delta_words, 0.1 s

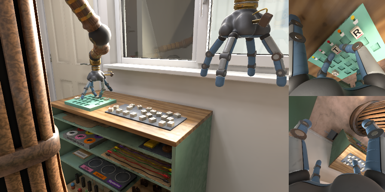R 274 99 578, 0 100 0, -69 0 73, 195, tips 0 -110 179, 109 0 179, 0 109 179, -109 0 179. L -345 368 1399, 0 100 0, 81 0 -59, 28, tips 0 24 179, 135 0 167, 0 -24 179, -135 0 166. Base. Camera 419, 0 26 96, 100 1 0

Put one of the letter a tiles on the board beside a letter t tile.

R right 0 L right 15 up 17 near 10 ccw 1 open 7t500504500i508500493m500496500r493500495 B500500500
